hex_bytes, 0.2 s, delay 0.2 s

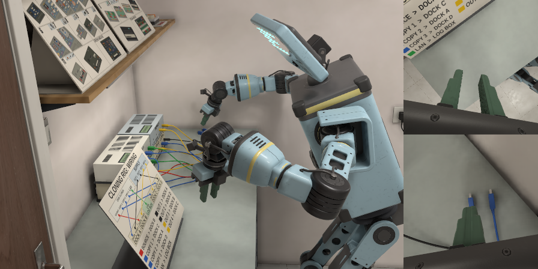R -31 832 2229, -41 87 27, 55 0 84, 0. L -13 677 1212, -16 96 24, 82 -1 57, 26. Base. Camera 900, -2 37 93, 100 5 0

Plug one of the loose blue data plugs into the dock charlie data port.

7E17F783C7E9817816FF2800800800800800800C2F800800800
